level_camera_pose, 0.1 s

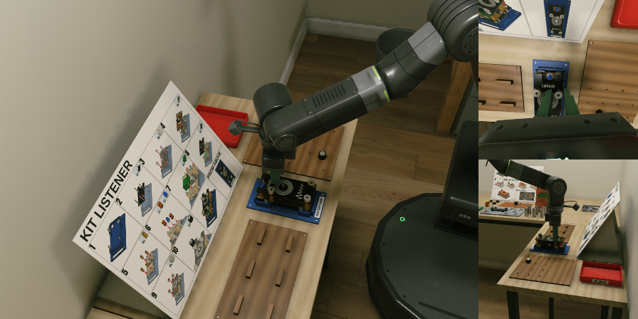R 17 929 699, 0 100 0, 16 0 99, 21. Camera 995, -6 78 63, 100 8 0
R504732425500600500516500599021

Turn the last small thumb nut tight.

R504732425500600500505500600000
